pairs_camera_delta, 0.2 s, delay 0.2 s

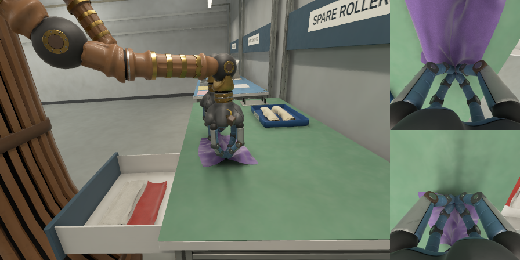R 104 80 690, 7 95 29, -73 -15 66, 4, tips 0 -12 176, 10 -1 174, 2 11 175, -13 0 176. L 96 -2 912, 7 92 39, -63 34 -69, 4, tips 0 14 176, 12 -1 175, 0 -9 173, -11 1 174. Base. Camera 1186, -7 -94 -34

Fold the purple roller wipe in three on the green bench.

R: position x=+0 y=-3 z=-1 grip=-4 thumb thumb_x=+0 thumb_y=+6 thumb_z=-4 index index_x=-9 index_y=+1 index_z=-6 middle middle_x=-2 middle_y=-11 middle_z=-6 ring ring_x=+13 ring_y=+1 ring_z=-8 | L: position x=+0 y=-3 z=-1 rotation rx=+0.0 ry=+0.0 rz=+0.1 grip=-3 thumb thumb_x=+0 thumb_y=-7 thumb_z=-4 index index_x=-9 index_y=+1 index_z=-6 middle middle_x=+0 middle_y=+8 middle_z=-4 ring ring_x=+10 ring_y=-1 ring_z=-5 | base forward=+0 left=+0 turn_left=+0.0
